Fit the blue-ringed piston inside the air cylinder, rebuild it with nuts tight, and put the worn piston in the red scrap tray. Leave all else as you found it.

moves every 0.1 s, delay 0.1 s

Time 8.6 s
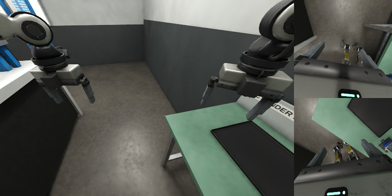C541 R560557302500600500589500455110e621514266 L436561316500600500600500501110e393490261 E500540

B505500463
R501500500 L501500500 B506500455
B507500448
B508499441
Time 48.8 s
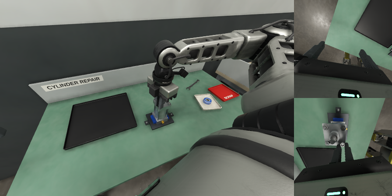C546 R514582319500600499560500420012e586522325 L399559268500600500583500555110e393488198 E467545

R502498500500443500500
R502499500500443500500e504499498
R502499501500443500500
R502499502500443500500
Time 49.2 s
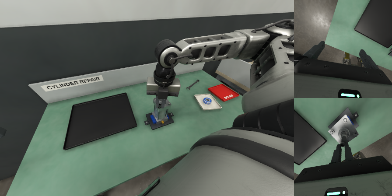C546 R515582318500600500600500502012e586521325 L399559268500600500583500555110e393487198 E467545

R502499502500448501500
R501500502501467501500
hold
hold
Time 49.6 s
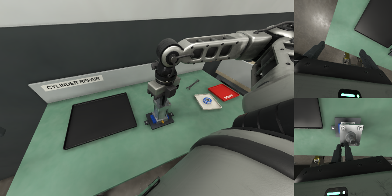C546 R516581319500600500581500559012e588522324 L399559268500600500583500555110e393488198 E467545

R499500501500500500500
hold
hold
R499487500
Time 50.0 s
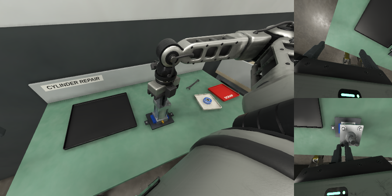C546 R516581319500600500580500559012e587522324 L399559268500600500583500555110e393488198 E467545

R498476500
R493479500500506500500e493488503
R487490500500512500500e486488507
R479506500500519500500e477492512
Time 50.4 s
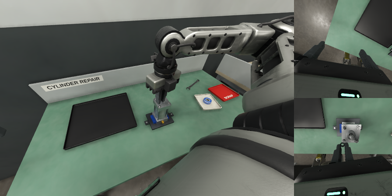C546 R514574319500600500582500557012e586520324 L399559268500600500583500555110e393488198 E467545

R472520500500525500500e470498516
R465530501500531500500e461502519
R460536501500535500500e454505519
R457538500500538501500e451507516
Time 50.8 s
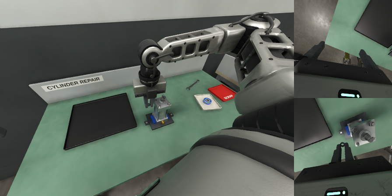C546 R500584319501600500598499518012e573519331 L399560268500600500583500555110e393488198 E467545

R457538500500538501500e450511512
R458537500500538501500
R460536500500536501500
R467533501501531501500
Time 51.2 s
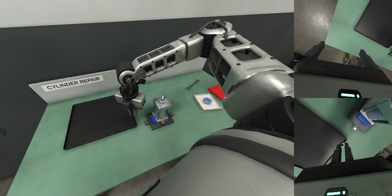C546 R482600319500600500593499463012e552523336 L399559268500600500583500555110e393488198 E467545

R475529501501524501500
R485527500500514501500
R493526500
R498521501
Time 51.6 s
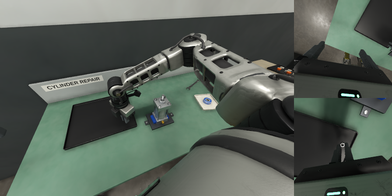C546 R473611319500600500578500438012e539531336 L399559268500600500583500555110e393488198 E467545

R499516501
R500509500
R500503500500500500514
R500500500
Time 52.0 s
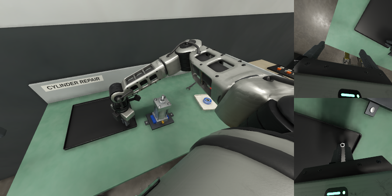C546 R473618319500600500578500438012e537535336 L399559268500600500583500555110e393488198 E467545

hold
hold
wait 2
R500487500
R501474500
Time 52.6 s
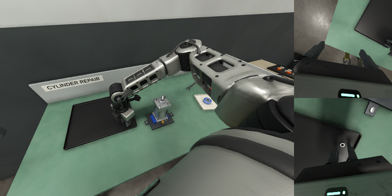C546 R473618319500600500578500437026e537535336 L399559268500600500583500555110e393488198 E467545

R504466501e508478501 Le500500501
R509463502500500499494
R520459507
R530458510
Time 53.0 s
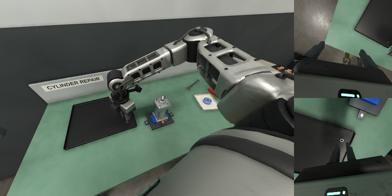C546 R475603320500600500578500438020e541527336 L399559268500600500583500555110e393488198 E467545

R537458512
R539458513
R541459514
R542461514
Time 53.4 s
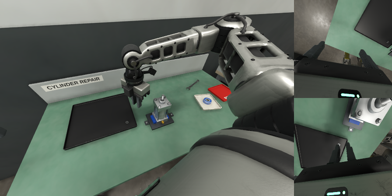C546 R491584325500600500578500437020e560519335 L399559268500600500583500555110e393488198 E467545

R545466515
R547472516
R545484515e541505479
R540496513e535508480
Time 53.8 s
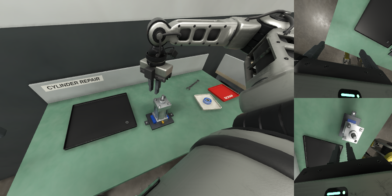C546 R510570332500600500578500437020e580518327 L399559268500600500583500555110e393488198 E467545

R530508510
R519517507
R510524504
R504526502
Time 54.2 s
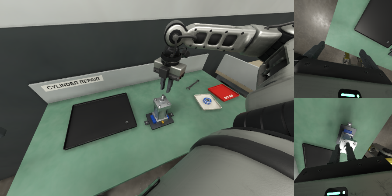C546 R522575336500600500578500437020e592522321 L399559268500600500583500555110e393488198 E467545

R501523500
R500517500
R500509500
R500502500500500500480
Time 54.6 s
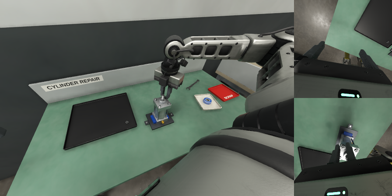C546 R522584336501600500578499437020e593525320 L399559268500600500583500555110e393488198 E467545

hold
hold
hold
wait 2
R498500500500476500500
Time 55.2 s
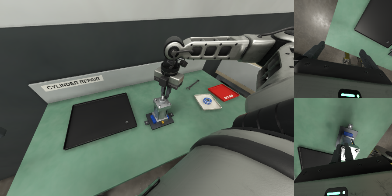C546 R522584336500600500578500437012e593525320 L399559268500600500583500555110e393488198 E467545

R497499501500452500500
R497499501500442501500e498498501
R497499500500441501500
R497499499500441500500
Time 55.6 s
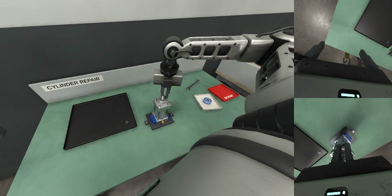C546 R522584336500600500600500499012e592525321 L399559268500600500583500555110e393488198 E467545

R497499499500445500500
R498499499500465500500
R499500500500491500510
R500500500500521500508e502497499
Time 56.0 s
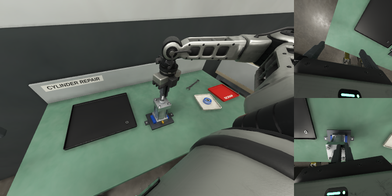C546 R521584336500600500581500559012e591525321 L399559268500600500583500555110e393488198 E467545

R501500501500544500500
R502499501500555500500
R503500500500557500500
R503500499500556500500
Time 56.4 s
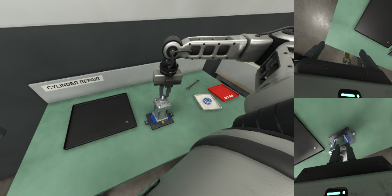C546 R521583336500600500600500499020e592525321 L399559268500600500583500555110e393488198 E467545

R503500499500556500500e502499498
R502500499500557500500
R502500498500557500500
R501500498500556500500
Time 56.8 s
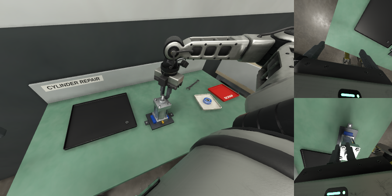C546 R522584336500600500566500425020e592525321 L399559268500600500583500555110e393488198 E467545

R501500498500552500500e501499499
R500500498500533500500
R500500499500509500480
R500500501500479500500
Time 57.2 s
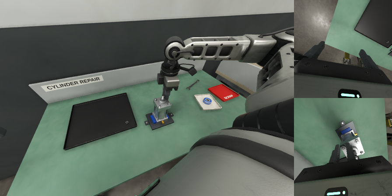C546 R523584335500600500512500401015e593525320 L399559268500600500583500555110e393488198 E467545

R499500502500456500500
R499500502500445500500
R498500502500443500500e499497501
R498500502500444500500
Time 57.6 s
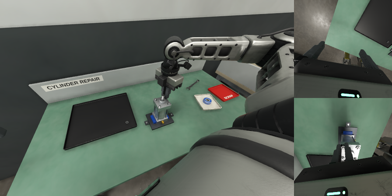C546 R522584336500600500560500420012e593525320 L399559268500600500583500555110e393488198 E467545

R498500502500444500500
R497500501500443500500
R497500501500443500500
R497500500500444500500e499497501
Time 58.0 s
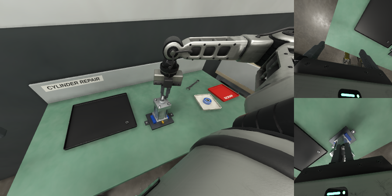C546 R521584336500600500600500503012e592525321 L399560268500600500583500555110e393488198 E467545

R497500500500448500500
R498500500500467500500
R499500500500491501510
R500500501500521501508
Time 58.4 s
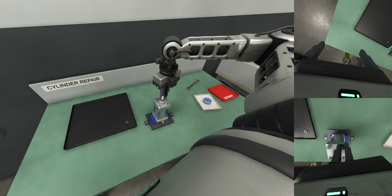C546 R521584336500600500581500558012e591524322 L399560268500600500583500555110e393488198 E467545

R501500501500545500500
R502500501500555500500
R502500500500556500500e503498498
R503500499500556500500
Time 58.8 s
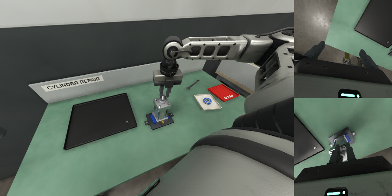C546 R521584336500600500600500509020e592525321 L399560268500600500583500555110e393488198 E467545

R502500499500557500500
R502500499500557500500
R502500499500556500500
R502500498500556500500e502497498
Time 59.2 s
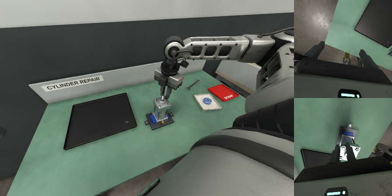C546 R522584336500600500566500425020e593525320 L399559268500600500583500555110e393488198 E467545

R501500498500553500500
R500500498500533500500
R500500499500508500480
R499500501500479500500
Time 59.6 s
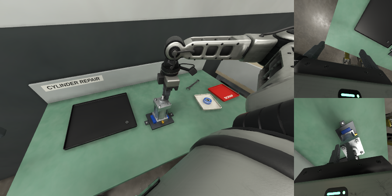C546 R523583335500600500512500401020e593524320 L399559268500600500583500555110e393488198 E467545

R499500502500456500500
R499500502500445500500
R498500502500444500500
R498500502500444500500e499497501
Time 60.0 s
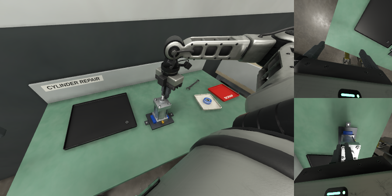C546 R522583336500600500569500427012e593525320 L399559268500600500583500555110e393488198 E467545

R498500501500443500500
R497500501500443500500
R497500501500444500500
R497500500500444500500
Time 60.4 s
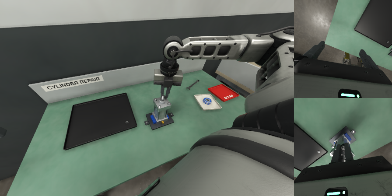C546 R521583336500600500600500502012e592524321 L399559268500600500583500555110e393488198 E467545

R497500500500447500510
R498500500500467500508
R499500500500488500500
hold
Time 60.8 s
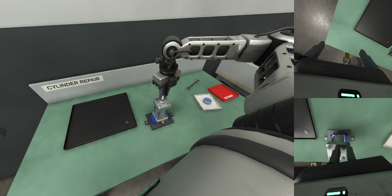C546 R521583336500600500581500559020e591525321 L399559268500600500583500555110e393488198 E467545

hold
hold
R501500500500523501500e502497498
R502501501500547501500
R502500501500556500500
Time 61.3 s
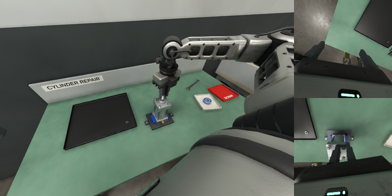C546 R521584336500600500587500548020e592525321 L399560268500600500583500555110e393488198 E467545

R503500500499556500500
R502500500500556500500
R502500499500557500500e502498498
R502500498500557500500
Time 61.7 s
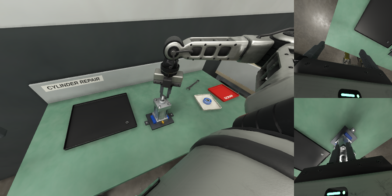C546 R522584336500600500595500468020e592525321 L399560268500600500583500555110e393488198 E467545

R502500498500556500500
R502500498500556500500
R501500498500553500500
R500500499500533500500
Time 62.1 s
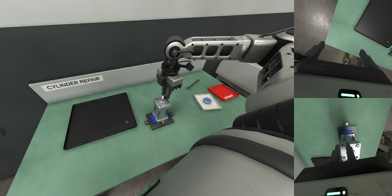C546 R523583335500600500540500408020e593525320 L399559268500600500583500555110e393488198 E467545

R500500500500508500480
R499500501500479500500e500495500
R499500502500456500500
R499500502500445500500
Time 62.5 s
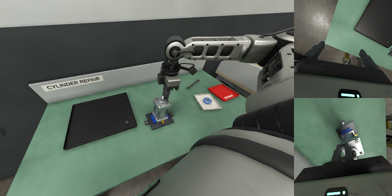C546 R523583335500600500524500403012e593524320 L399559268500600500583500555110e393488198 E467545

R498500502500444500500
R498500501500444500500
R498500501500443500500
R497500501500443500500
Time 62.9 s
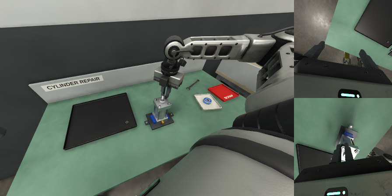C546 R522583336500600500587500451012e592525320 L399559268500600500583500555110e393488198 E467545

R497500500500444500500e497497502
R497500500500444500500
R498500499500447500500
R498500499500467500500
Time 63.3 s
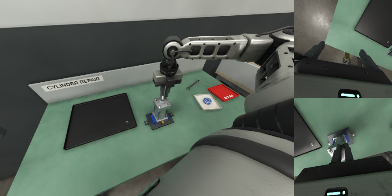C546 R521584336500600500595500533012e591525321 L399559268500600500583500555110e393488198 E467545

R499500500500492500510
R500500500500521501508
R501500501500544500500
R503500501500555500500e502498498
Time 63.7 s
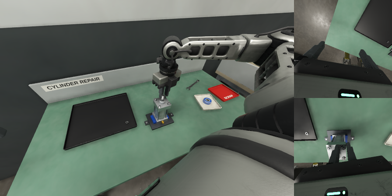C546 R521583336500600500584500554022e591525321 L399560268500600500583500555110e393488198 E467545

R503500500500556500500
R502500499500556500500
R502500499500557500500
R502500499500557500500
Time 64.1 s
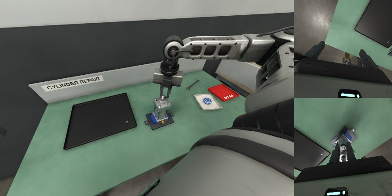C546 R522583336500600500595500468020e592525321 L399559268500600500583500555110e393488198 E467545

R502500498500556500500e503499498
R502500498500556500500
R501500498500553500500
R500500499500533500500
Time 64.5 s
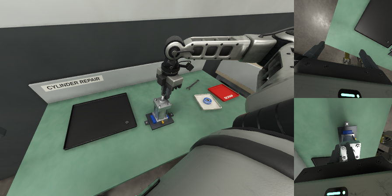C546 R523583335500600500540500408020e593525320 L399559268500600500583500555110e393488198 E467545

R500500500500508500480
R500500501500479500500
R499500502500456500500e498497501
R499500502500445500500
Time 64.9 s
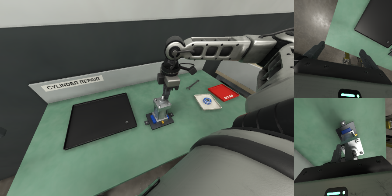C546 R523583335500600500517500401012e593525320 L399559268500600500583500555110e393488198 E467545

R498500502500444500500
R498500502500444500500
R498500501500443500500
R498500501500443500500e498497501
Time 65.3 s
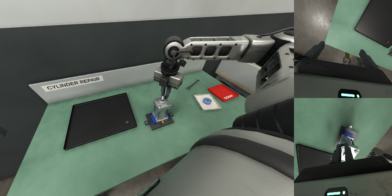C546 R522584336500600500587500452012e592525321 L399560268500600500583500555110e393488198 E467545

R497500500500444500500
R497500500500444500500
R497500499500447500500
R498500500500467500500
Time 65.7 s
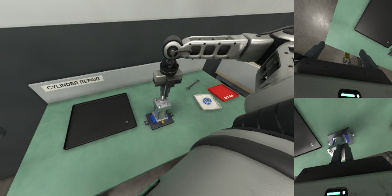C546 R521583336500600500597500523012e592524321 L399559268500600500583500555110e393488198 E467545

R499500500500491500510
R500500501500521501508
R502500501500544500500e503497498
R503500500500555500500
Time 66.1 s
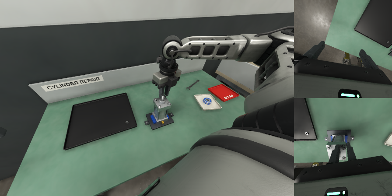C546 R521583336500600500588500548020e592525321 L399559268500600500583500555110e393488198 E467545

R502500500500557500500
R503501499500557500500
R503500499500556500500
R502500499500556500500
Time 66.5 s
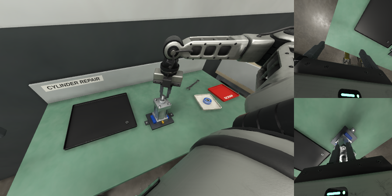C546 R522583336500600500595500468020e592525321 L399559268500600500583500555110e393488198 E467545

R501500498500556500500e501498499
R501500498500557500500
R501500498500553500480
R501500498500533500500
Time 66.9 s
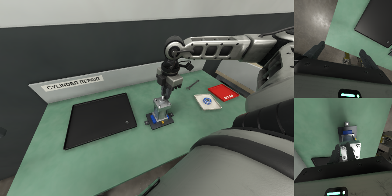C546 R523583335500600501539500408020e593525320 L399559268500600500583500555110e393488198 E467545

R500500499500512500500
R500500500
hold
hold
R500500501500477500500
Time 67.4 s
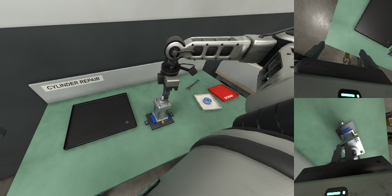C546 R523583335500600500511500401012e593525320 L399559268500600500583500555110e393488198 E467545

R499500502500453500500
R499500502500444500500e500496500
R498500502500444500500
R498500501500444500500
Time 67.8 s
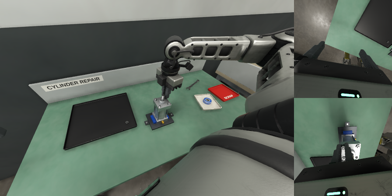C546 R522583336500600500561500420012e593525320 L399559268500600500583500555110e393488198 E467545

R498500501500444500500
R497500501500443500500
R497500500500443500500
R497500500500444500500
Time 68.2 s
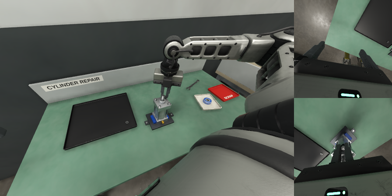C546 R522583336500600500600500492012e592525321 L399559268500600500583500555110e393488198 E467545

R498500499500448500500e498498501
R498500499500467500500
R499500500500491500510
R500500500500521500508
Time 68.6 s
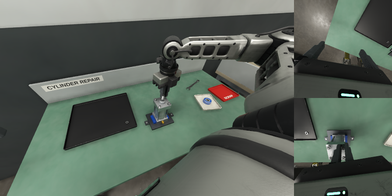C546 R521583336500600500582500557012e591525321 L399560268500600500583500555110e393488198 E467545

R502500501500544500500
R503500501500555500500
R503500500500557500500e502498498
R502500499500556500500
